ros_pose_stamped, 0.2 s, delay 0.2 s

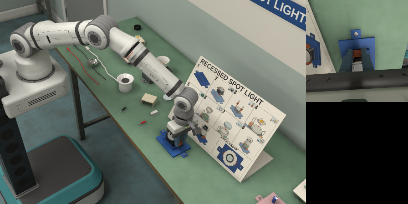R 342 -647 44, 0 0 -100, -100 9 1, 18. Camera -342 -1278 1086, 48 56 -67, 78 -62 4
pose: {position: {x: 0.3415, y: -0.6467, z: 0.0443}, orientation: {x: 0.673, y: -0.739, z: -0.003, w: 0.000}}
gripper: {position: 0.0179}

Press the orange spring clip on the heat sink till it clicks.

pose: {position: {x: 0.3416, y: -0.6401, z: 0.0310}, orientation: {x: 0.673, y: -0.739, z: -0.003, w: 0.000}}
gripper: {position: 0.0000}
